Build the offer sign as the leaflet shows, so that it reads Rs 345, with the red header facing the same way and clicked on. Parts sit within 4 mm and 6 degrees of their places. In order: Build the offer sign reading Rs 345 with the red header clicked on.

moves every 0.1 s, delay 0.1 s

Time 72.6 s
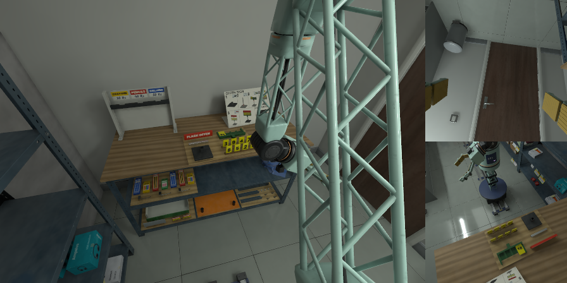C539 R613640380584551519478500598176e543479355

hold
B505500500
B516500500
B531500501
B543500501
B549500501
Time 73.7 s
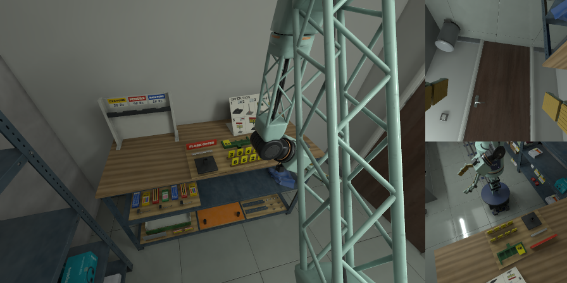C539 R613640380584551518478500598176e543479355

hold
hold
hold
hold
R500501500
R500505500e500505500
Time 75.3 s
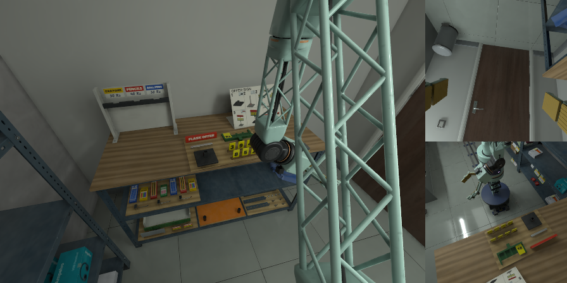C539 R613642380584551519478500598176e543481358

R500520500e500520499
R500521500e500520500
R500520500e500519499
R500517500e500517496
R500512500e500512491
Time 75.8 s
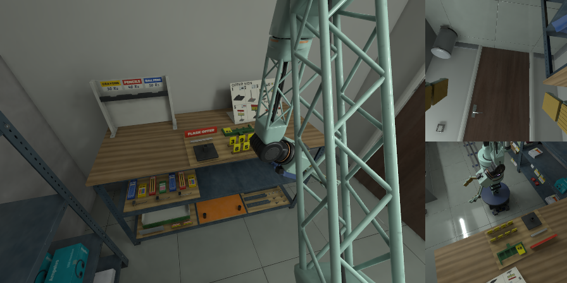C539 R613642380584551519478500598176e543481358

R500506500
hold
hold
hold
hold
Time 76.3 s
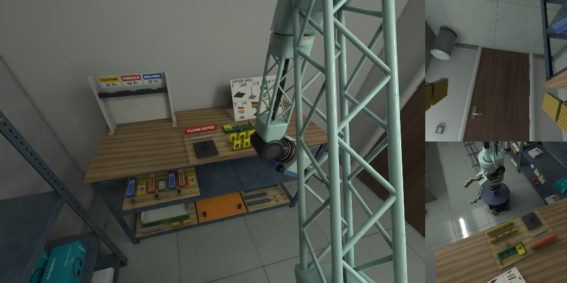C539 R613640380584551519478500598176e543479356

R490501508500502500500
R479502517501504500500
R471502523503509501500
R470502524505515501500
R472502523505517501500
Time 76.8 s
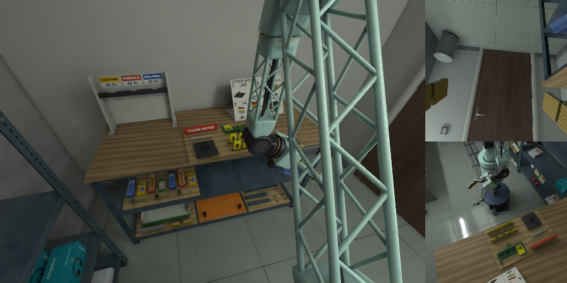C539 R606641386585551514485497599176e536481357

R475502521505517502500
R477501519506517502500
R477501519506517502460
R477502519506517502460
R478502518506516501460
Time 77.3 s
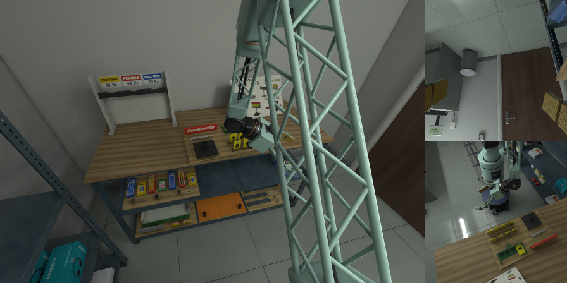C539 R591641398584553490519487597176e527487363

R478501519506516501460
R478500519506517501460
R478500519506517502460
R478500519506517502460
R479500519505517501460
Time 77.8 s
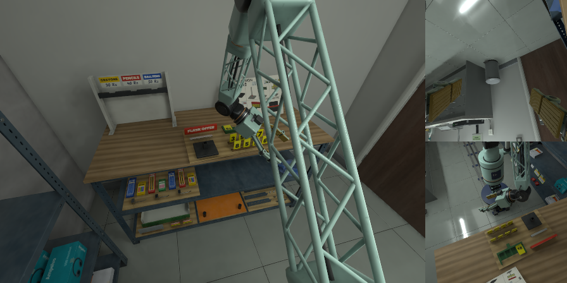C539 R576641410575559468553477582132e525495371

R479501519505517501460
R478501519506517501460
R478500519506517501460
R478500519506517501460
R479500519506518501468
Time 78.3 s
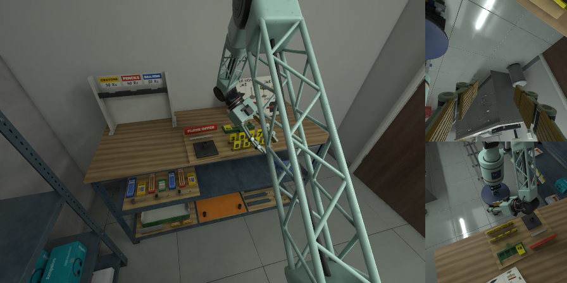C539 R565642419561564454575471560068e526502378

R479499519505518502500
R479500519505518502500
R479500519506518501500
R479500519506518501500
R479500519506517502500
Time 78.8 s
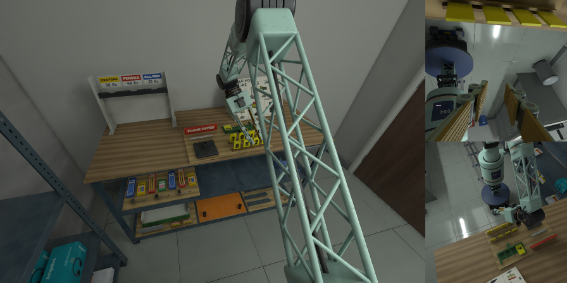C539 R552641430542571443591468528036e528511384

R479500519506518502500
R478500519506518502500
R479500519506518502500
R478499519506518503500
R479500519506518503500
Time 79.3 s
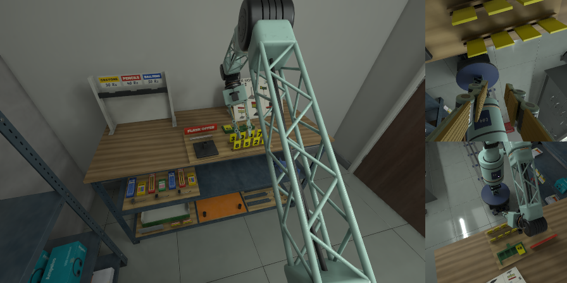C539 R539641441522578441595469494036e531516389

R478501520506519502500
R478500519506519502500
R479500519506518503500
R479500519507518503500
R478501520507519503500
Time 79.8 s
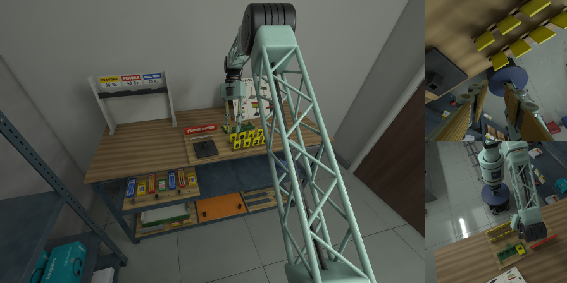C539 R525640452500584446588474460036e534519391

R478500520507519502500
R479501520507518502500
R478501519507518503500
R478502519507519503500
R478503519507519503500
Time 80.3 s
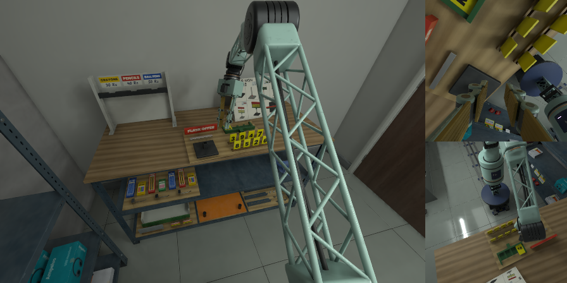C539 R512641463482589459570482431036e536518390

R478504518507519502500
R478505518507518502500
R476506519508518502500
R475509518508518502500
R473516517507515502500
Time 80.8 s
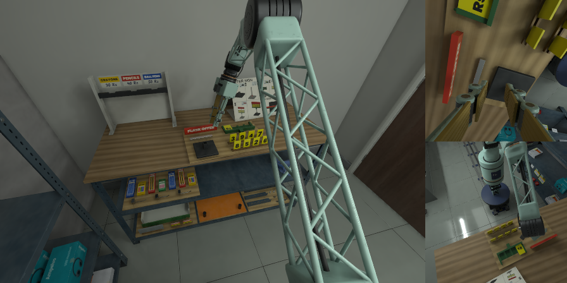C539 R499643474469592477543492410036e534514387

R474523514505512501500
R481525507503507501500
R490520500
R498511499
hold
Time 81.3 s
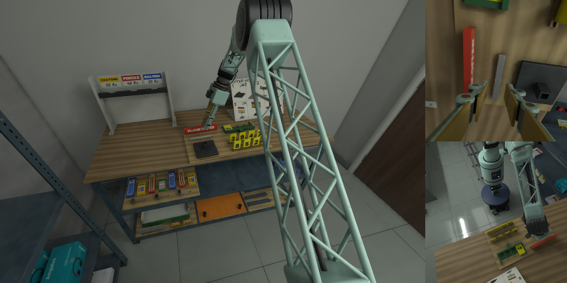C539 R486654480464593488527498404036e529516388

hold
hold
hold
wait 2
R501501499
hold
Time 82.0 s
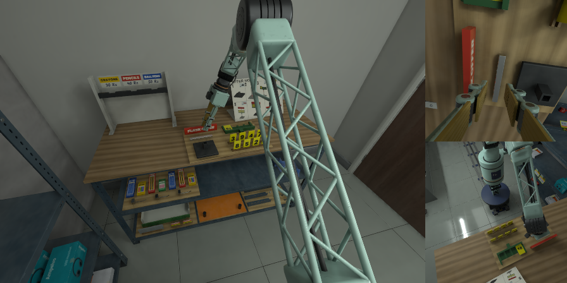C539 R487654479464593489527500404036e530515388

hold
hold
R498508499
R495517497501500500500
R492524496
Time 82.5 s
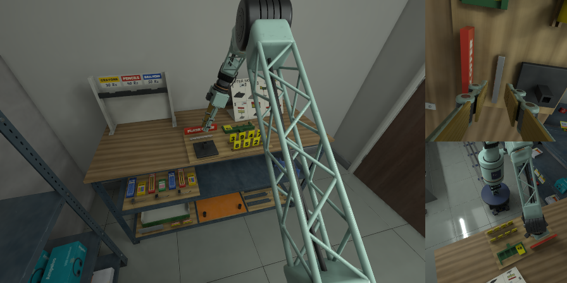C539 R486657479464593490527500404036e529516388

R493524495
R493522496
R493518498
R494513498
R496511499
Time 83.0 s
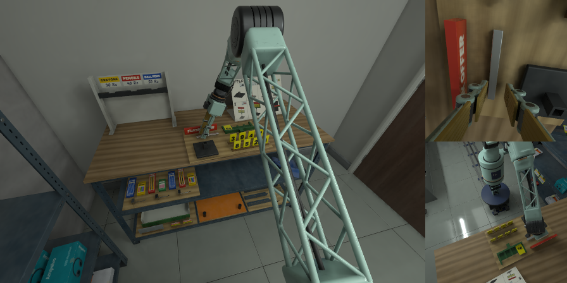C539 R482669477464593490527500404036e527520391

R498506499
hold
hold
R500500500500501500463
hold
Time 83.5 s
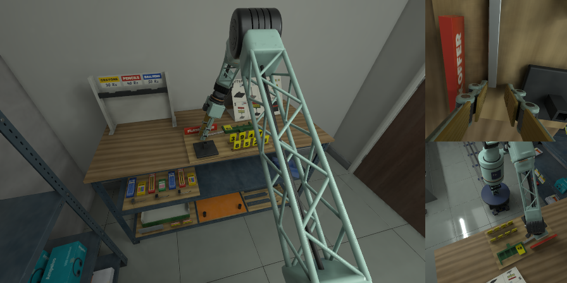C539 R481671477464593490527500404036e526522391

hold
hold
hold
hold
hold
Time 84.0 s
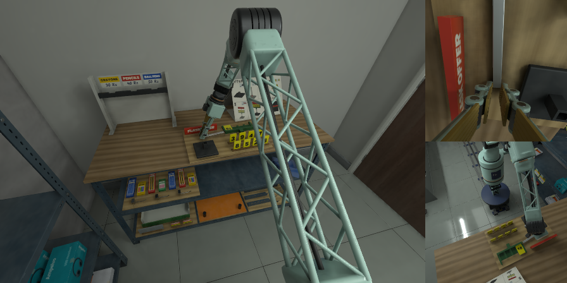C539 R481671477464593490526500403015e526521391

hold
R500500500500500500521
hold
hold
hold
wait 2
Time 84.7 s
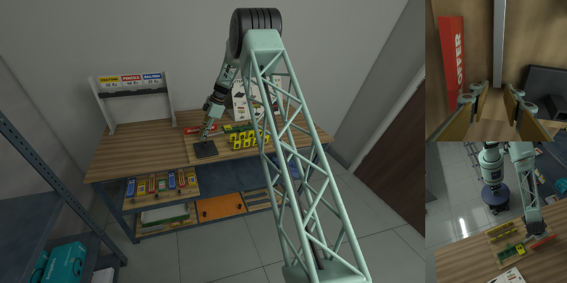C539 R481671477464593491526500403036e526521391

R502495501
R506486502
R511475503500499500500
R515467504
R520465506500498500500
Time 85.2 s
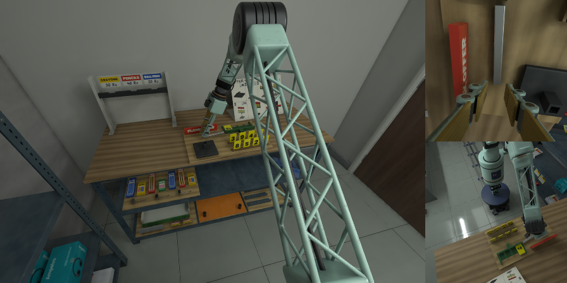C539 R485663478464593491527501404036e528518390

R527467510499496500500
R533471513499496500500
R536477514499496500500
R534485514499497500500
R530495513499497500500
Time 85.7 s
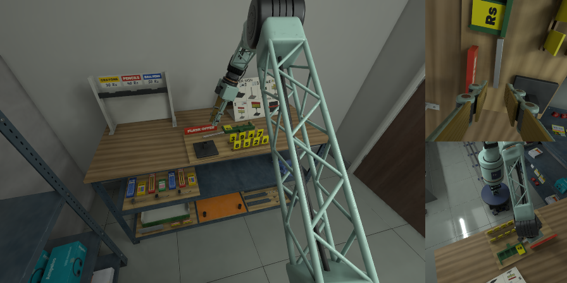C539 R502647484465593489533501405036e537514388

R521505509
R510513505500498500500
R501518501
R497517499
R497511498
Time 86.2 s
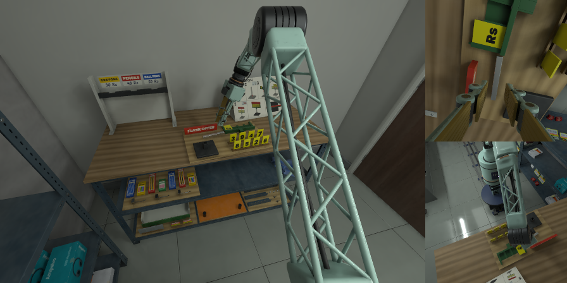C539 R509652487464592486536500407036e542521392

R498505499
hold
hold
hold
R497509499
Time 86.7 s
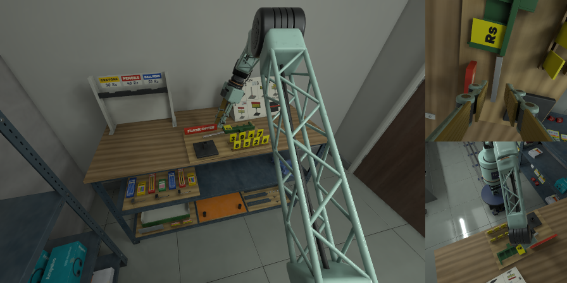C539 R508653487465593487536500407036e541521393

R493519498
R490526497
R489526496
R491522497
R493518498
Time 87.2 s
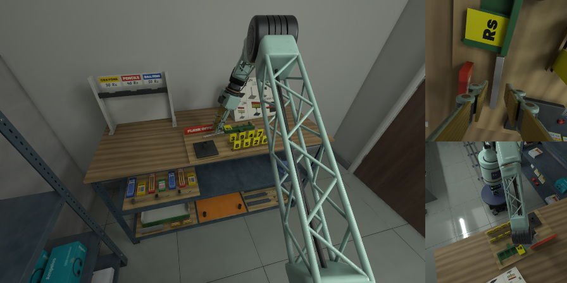C539 R504665485465593486536500407036e539525395

R495515498
R496512498
R498507499
hold
hold
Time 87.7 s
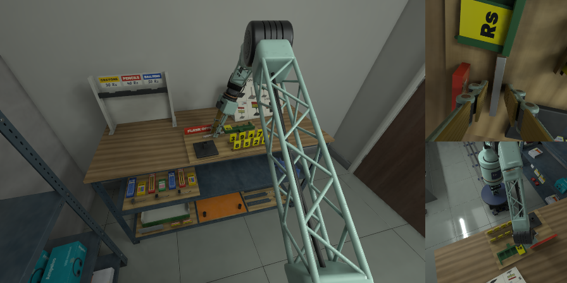C539 R501671484465593487536500407036e537529397

R500499500500500499464
hold
hold
hold
hold
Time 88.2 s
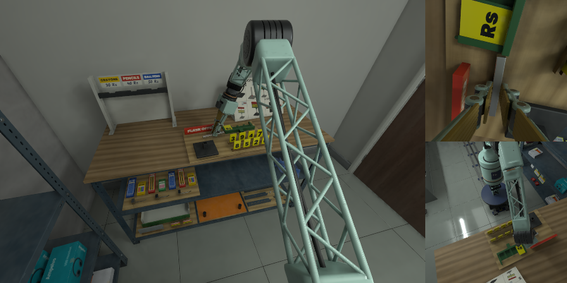C539 R501671484466593487536500407015e537528396

hold
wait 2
R500488500
R500476499501500498500
R499471496503500492500
R496475493504501486500
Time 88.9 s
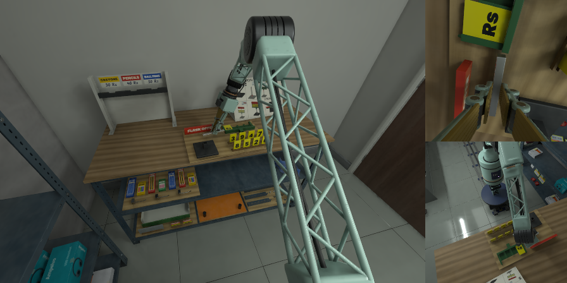C539 R501666484466593488536500407014e536525394

R494478491505501482500
R495481490505500481500
R494483489505500480500
R493484488505501480500
R492485487505501481500
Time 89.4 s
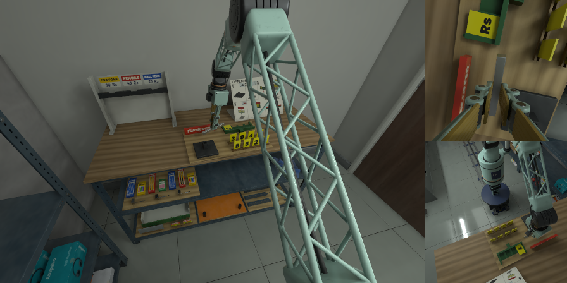C539 R499654479493600497534499406014e523509382

R492486487505501481500
R492487486505501481500
R491487486505501481500
R491488485505500481500
R491489484505500481500
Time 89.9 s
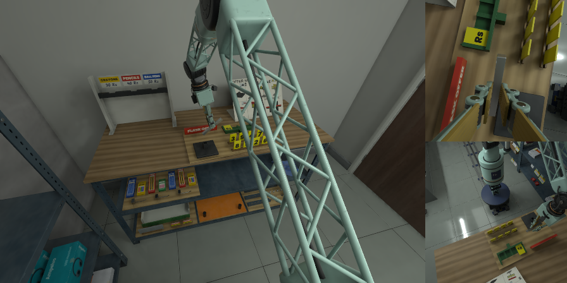C539 R495646472526596507531499405014e506501372

R491489484505501480500
R491489485506502480500
R490490484506501481500
R491491483505501481500
R491492483505501481500
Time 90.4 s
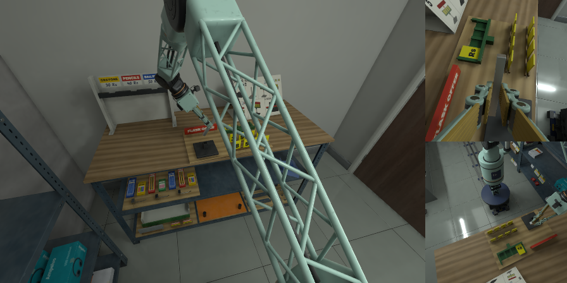C539 R490639462558580517530499405014e485502363

R490493484505502480500
R490493483505502480500
R490494483505501481500
R490495483506501481500
R490498483505502482500
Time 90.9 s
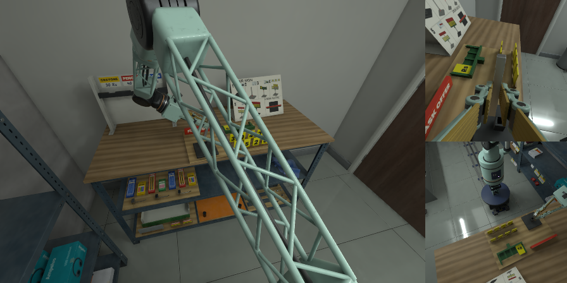C539 R485635453580555523528500404014e467512361

R491504485504502485500
R493511488503501489500
R496515493
R499516497500501497500
R500511499
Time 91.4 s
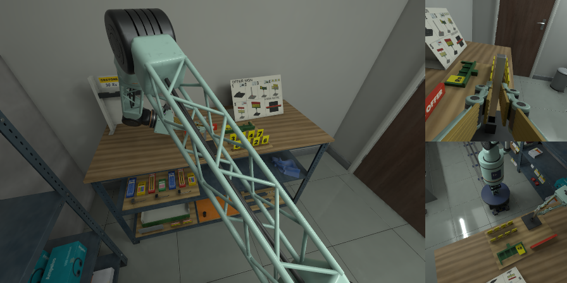C539 R481639447590537525526500404014e457524363

hold
R500499500
hold
R500501500
R501504500501499500500
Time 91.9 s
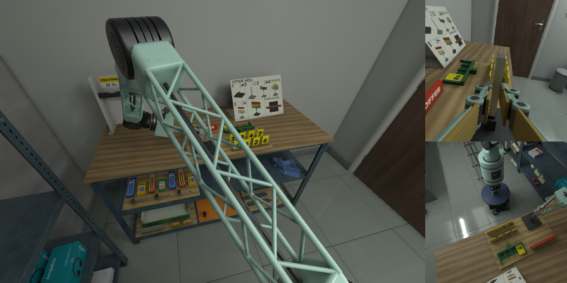C539 R481641447590537524526500403014e457525363

R501507501
R501507501
R500507500
R500510500
R501515500
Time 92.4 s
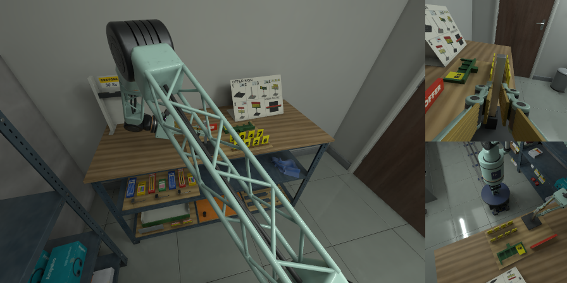C539 R482644447590537525526500404014e456526364

R501518500
R500517500
R500514501
R501510500
R501505500
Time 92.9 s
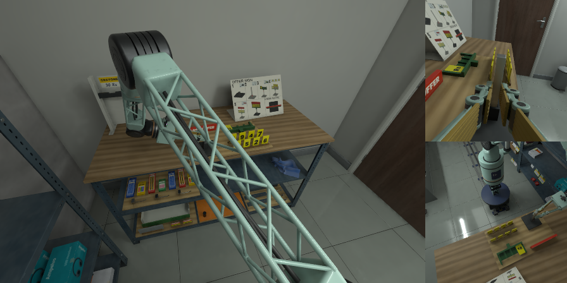C539 R482653447590537525526500404014e454532366

hold
hold
R501502500500500500521
hold
hold
hold
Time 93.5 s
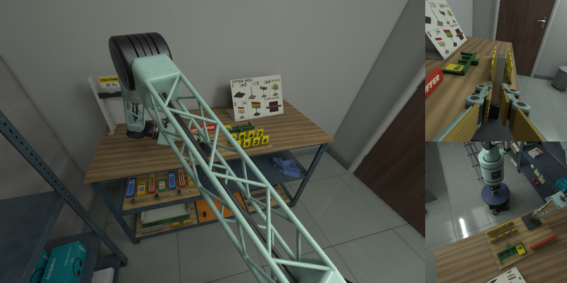C539 R482654447590537525527500404017e454533367

hold
R499499500
R499493500
R500481500
R500470500
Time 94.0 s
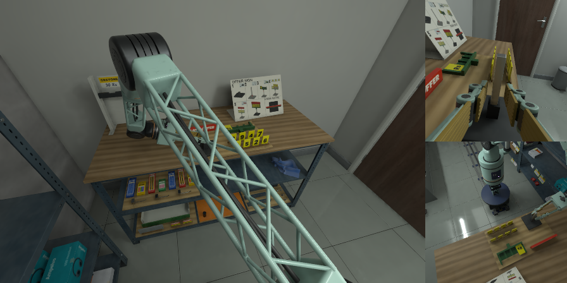C539 R482653447590536525527500404036e454532366

R500465500
R501461500500501501500
R502456501501504502500
R505456504502508503500
R509462508503513505500
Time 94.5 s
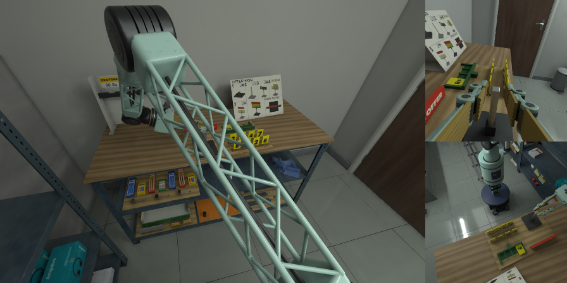C539 R482633447589539524525502403036e460518361

R515468513505516507508
R520475518505517508500
R524484522505517507500
R527493524505516507500
R528499525505516507500
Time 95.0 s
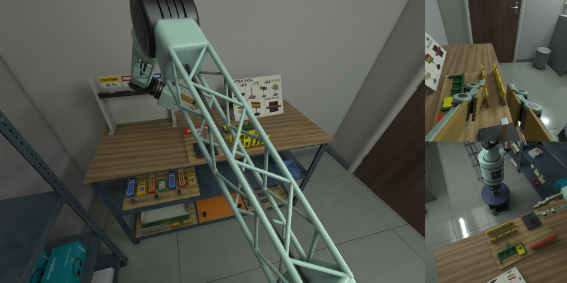C539 R491616455586551502496511401044e473514367

R529503525505516507500
R528508526505515507500
R528510525505515507500
R527512524505515508500
R527514523505515508500
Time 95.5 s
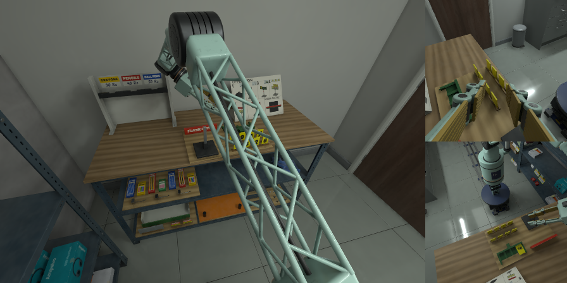C539 R506618469575564482464516408044e488524382

R527516523505515508500
R527518523505515508500
R526518522505515508500
R526519522506516508500
R525521522506516508500
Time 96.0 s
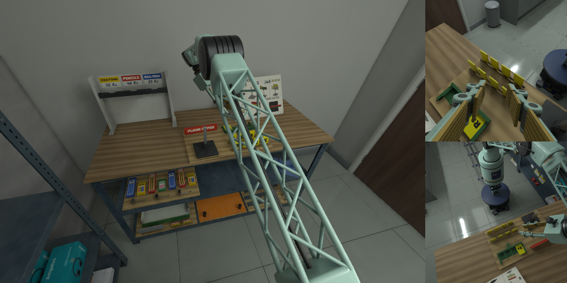C539 R521627482553578467433515427044e509542399

R525522521505516508500
R525523520505515508500
R525524519505515508500
R524525517505516509500
R523528516505516509500
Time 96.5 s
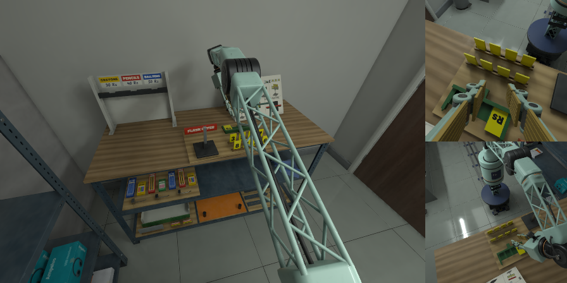C539 R534637492532587462414510449044e523557408

R522531513505515508500
R519536509505513507500
R514535502504509505500
R508527497
R502516496
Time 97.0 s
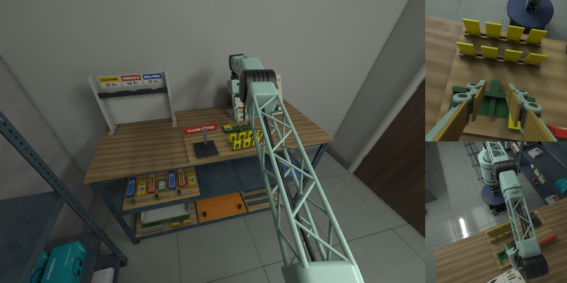C539 R544654497511592463404501473044e539565411

hold
R500501500
R500499501501500501500
hold
hold
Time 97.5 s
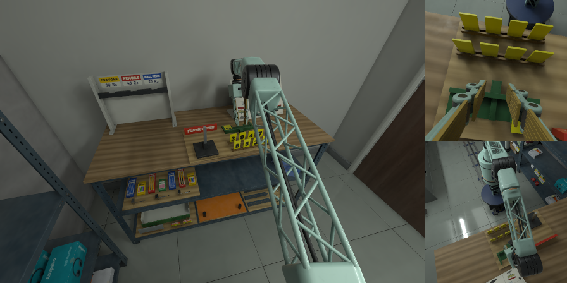C539 R545658496510593464404500473044e541561410

R501510496
R502520492
R502523491
R502520493
R502516494
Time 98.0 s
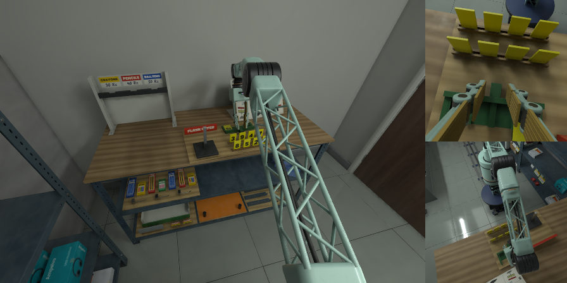C539 R546665494510593463404500473044e541559410

R501513495
R501507497
hold
hold
R499499501501500500460
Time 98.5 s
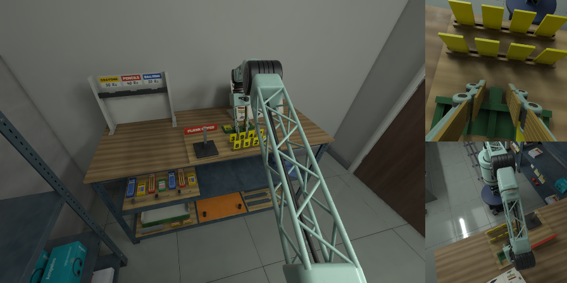C539 R546671491510593464404500473044e541557409

R500500500500500500460
R500500500500500500460
hold
R500499500500500500468
hold
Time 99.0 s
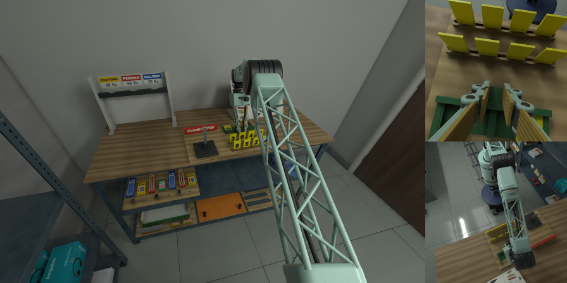C539 R546671491510593464404500474023e541557409

hold
hold
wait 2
R499499500
hold
hold
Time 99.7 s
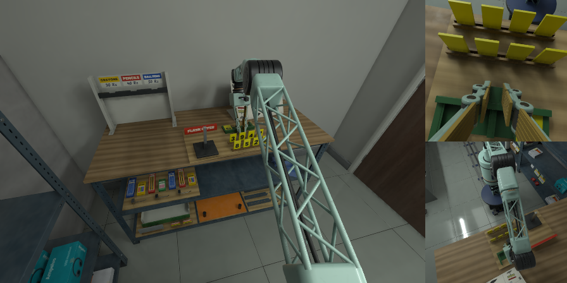C539 R546671491510593464404500473023e541557409

hold
R500487500
R499474499501499502500
R494467496504495506500
R490469492506492510500
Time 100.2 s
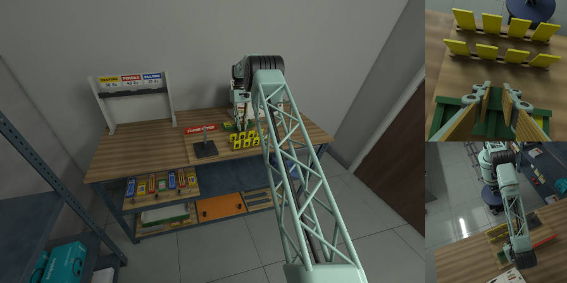C539 R546663491508593465404498472023e541553408

R487473490507490513500
R487477491508490514500
R487480490507490515500
R486481490507490515500
R485482489508490515500
